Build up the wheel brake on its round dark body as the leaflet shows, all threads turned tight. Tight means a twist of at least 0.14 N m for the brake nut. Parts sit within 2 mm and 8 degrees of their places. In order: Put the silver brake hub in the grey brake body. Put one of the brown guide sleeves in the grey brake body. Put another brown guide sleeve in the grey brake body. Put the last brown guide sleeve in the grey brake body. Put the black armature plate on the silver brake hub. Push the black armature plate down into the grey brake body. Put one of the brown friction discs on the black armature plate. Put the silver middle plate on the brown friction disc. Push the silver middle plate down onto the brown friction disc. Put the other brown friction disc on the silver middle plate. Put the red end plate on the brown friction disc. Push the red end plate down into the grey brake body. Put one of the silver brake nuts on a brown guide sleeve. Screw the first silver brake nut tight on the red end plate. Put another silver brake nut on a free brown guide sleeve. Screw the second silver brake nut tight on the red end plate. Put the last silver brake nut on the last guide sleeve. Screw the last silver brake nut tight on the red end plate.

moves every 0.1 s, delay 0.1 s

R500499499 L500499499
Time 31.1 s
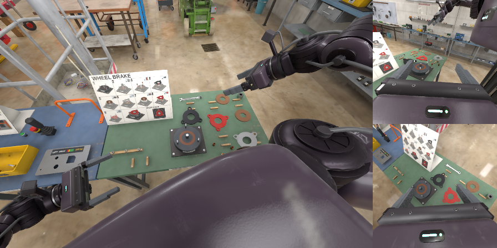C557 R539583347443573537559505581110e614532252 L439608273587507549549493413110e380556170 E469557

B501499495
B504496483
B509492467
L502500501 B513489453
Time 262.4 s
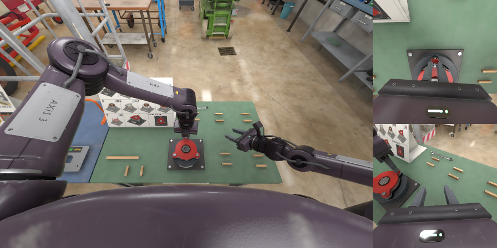C557 R550645329450559564579500562046e627555244 L495659328500600500598500480012e439543310 E500557

L499499499500553500500e502500500
L499499499500553500500e502500500
L499499499500553500500e502500500
L499499499500552500500e503501500
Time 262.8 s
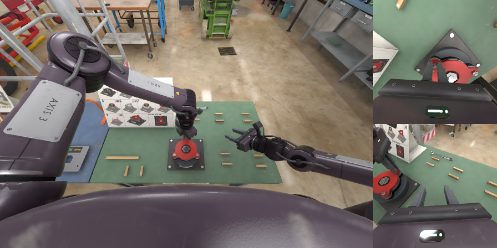C557 R550645328450559563579500562046e627555244 L495659328500600500554500416012e441540309 E500557

L499499499500552500500e502500500
L499499499500553500500e502500500
L499499499500553500500e502501500
L499499499500553500500e501501500
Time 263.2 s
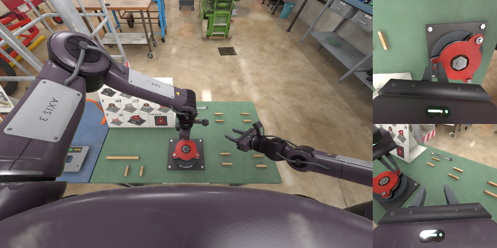C557 R550645328450559564579500562046e626555244 L495659328500600500477500403012e441540309 E500557

L499499499500552500500e502500500
L499499499500552500500
L499499499499549500510
L499499499500532500508
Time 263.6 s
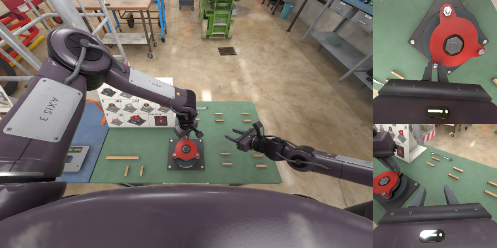C557 R550645329450559564579500562046e627555244 L495659328500600500415500448012e442538309 E500557

L499499499500513500500
hold
hold
hold
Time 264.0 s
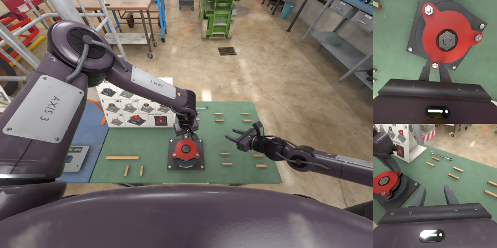C557 R550645329450559563579500562046e626555244 L495659328500600500406500467022e445536309 E500557

hold
hold
L499499499500478500500
L499500499500456500500
L499500499500448500500
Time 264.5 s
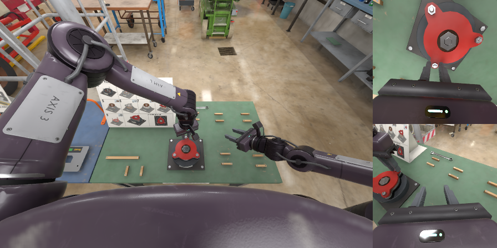C557 R550645329450559563579500562046e626555244 L495658329500600500411500454020e444537309 E500557

L499499499501448500500
L499499499501448500500
L499500499500448500500
L499500499500447500500
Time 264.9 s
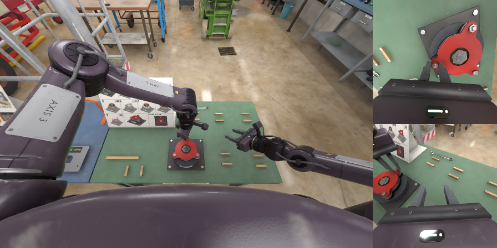C557 R550645328450559563579500562046e627555244 L495659328500600500470500404020e438544310 E500557

L499499499500447500500
L499499499501448500500e495514500
L499500499501448500500
L499500498500448500500
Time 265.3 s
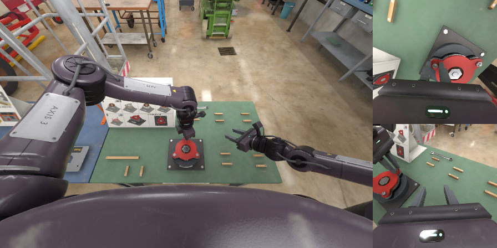C557 R550645328450559563579500562046e627555244 L495659329500600500548500412020e434552310 E500557

L499499498500447500500
L499499499500448500500
L499500499500448500500
L499500499500447500500
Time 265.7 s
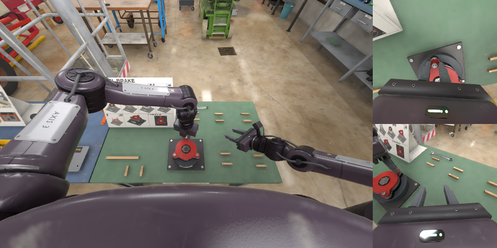C557 R550645328450559563579500562046e627555244 L495659328500600500596500473020e431559309 E500557

L499499499500447500500e499512498
L499499499501448500500e500505499
L499499498501448500500e501501500
L499499499500448500500e504499501
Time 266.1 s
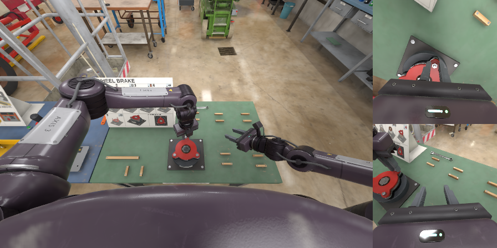C557 R550645329450559564579500562046e627555244 L495659328500600500586500551020e429564308 E500557

L499500499500448500500e502501500
L499500499500447500500e502501500
L499499499500447500500e502501500
L499499499500447500500e503497501
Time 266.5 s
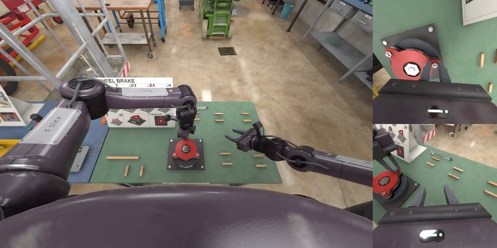C557 R550645328450559563579500562046e626555244 L495659328500600500523500597020e429564308 E500557

L499499498500447500500
L499499499500448500500e501500500
L499500499500451500480e501499500
L499499499500468500500
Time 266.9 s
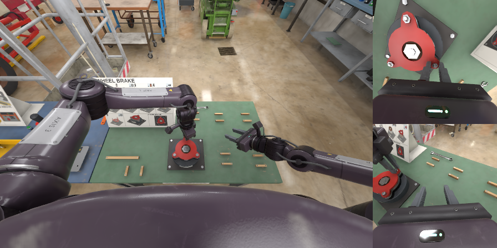C557 R550645328450559563579500562046e627555244 L495659328500600500446500584020e429564308 E500557

L499499499500487500500
hold
hold
hold
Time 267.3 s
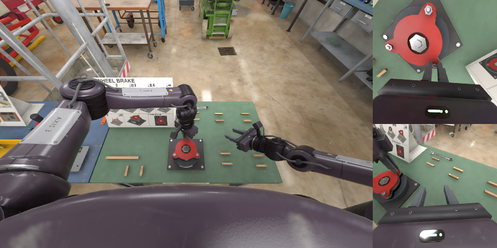C557 R550645329450559564579500562046e627555244 L495659328500600500424500565012e429564308 E500557

hold
L499500499500522500500
L499500499500544500500
L499500499500552500500e506485503
L499500499500552500500
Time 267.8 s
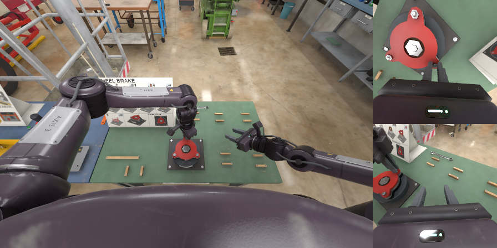C557 R550645329450559564579500562046e627555244 L495659329500600500449500586012e430562309 E500557

L499500499500552499500
L499500499500552499500e506485502
L499500499500552500500
L499500499501553500500
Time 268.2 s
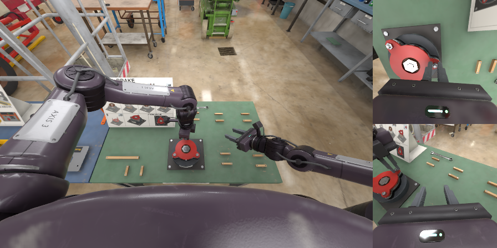C557 R550645329450559563579500562046e627555244 L495659328500600499536500593012e433554310 E500557

L499500499501553500500
L499499499500552500500e510483501
L499499499500552500500
L499499499500552500500
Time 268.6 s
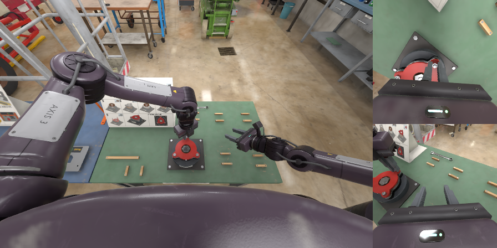C557 R550645329450559563579500562046e627555244 L495658328500600500592500539012e437546310 E500557

L499499499500552500500e514483499
L499499499500552500500
L499499499500553500500e509491499
L499499499500553500500e503500500
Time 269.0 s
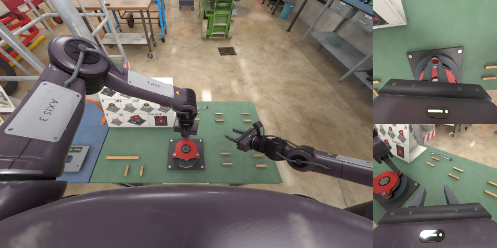C557 R550645329450559564579500562046e627555244 L495659328500600500596500471012e441541310 E500557

L499499499500552499500
L499499499500552499500e501500500
L499499499500553500500e501502500
L499499499500552500500e502501500
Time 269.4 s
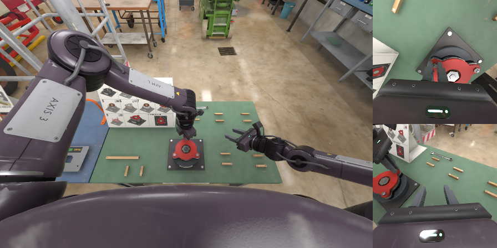C557 R550645328450559563579500562046e627555244 L495659328500600500536500407012e441540309 E500557

L499499499500552500500e503500500
L499499499500552500500e500503501
Re500501502 L499499499500553499500e499504501
L499499499500553499500e503498499
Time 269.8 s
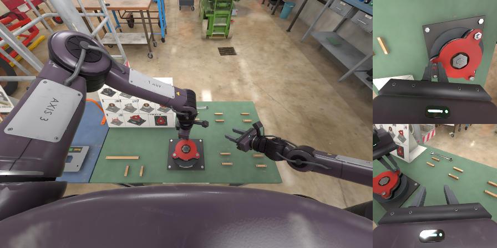C557 R550645329450559564579500562046e626555244 L495659328499600500468500405012e441540309 E500557

L499499499500552500500
L499499499500549500500
L499499499500531500500
L499499499500511500500
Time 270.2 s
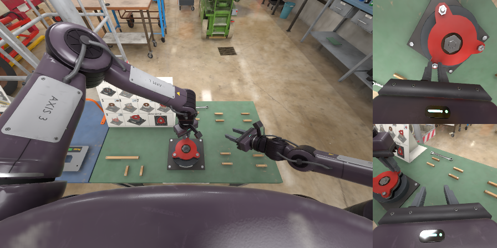C557 R550644328450559563579500562046e627555243 L495658328500600500411500454014e444536309 E500557

hold
hold
L499499499500500500516
hold
hold
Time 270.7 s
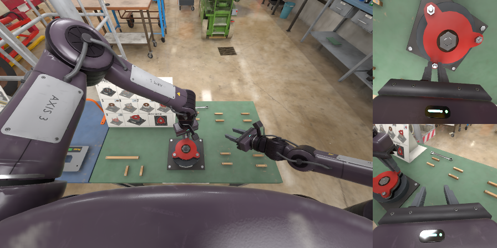C557 R550644329450559563579500562046e627555243 L495658328500600500407500463013e445535308 E500557

hold
hold
hold
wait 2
L496490499501499498500
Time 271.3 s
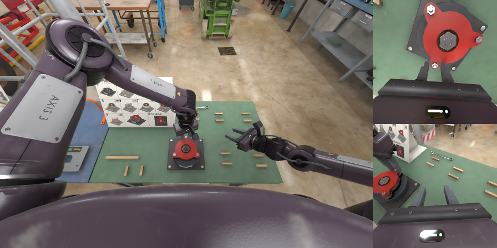C557 R550644329450559563579500562046e627555243 L495658328500600500407500463029e445535308 E500557

L492481499502496496507
L484482498503491493500
L478487498504488490511
L475491498505487489500
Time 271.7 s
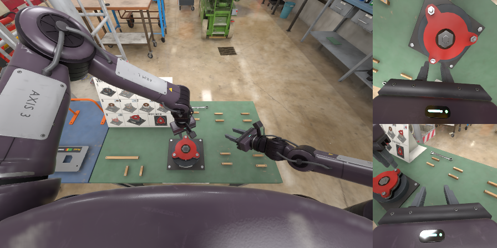C557 R550644328450559563579500562046e626555243 L491652328506600503410506457029e436531307 E500557

L475493498505486489511e446506491
L476494498505486488500e439517486
L476495499505486488504e442519481
L475495499506487489500e444521475
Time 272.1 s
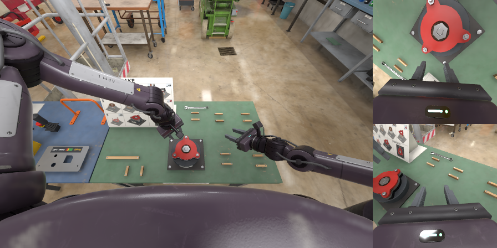C557 R550645329450559564579500562046e627555244 L482650328521597513423525441046e412533303 E500557

L475494499506487489505e448519470
L475495499505486488500e453517466
L475495499505486488505e457520462
L475494499505487489500e460521458
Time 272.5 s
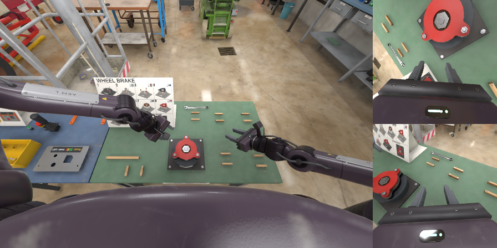C557 R551645328450559563579500562046e627555243 L471647328533590527443542429055e389541290 E500557

L474493499505487489504e463522453
L474493500506486488500
L474495499505486488504
L476494499505487489500e482512456
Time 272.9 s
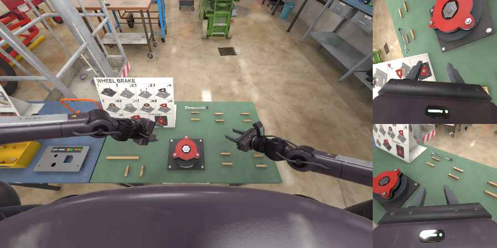C557 R551645329450559564579500562046e627555244 L460645328541581542467556424064e373550269 E500557

L478495500505489491500e487511461
L482496500504491492500e492504473
L487496500503493494500e496499484
L494497500502496497500e498499493
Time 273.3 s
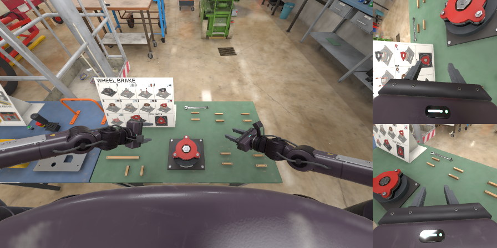C557 R551645329450559564579500562046e627555244 L451643328544572554489564424068e367554252 E500557

L498499499500499499503
L500500499
hold
hold
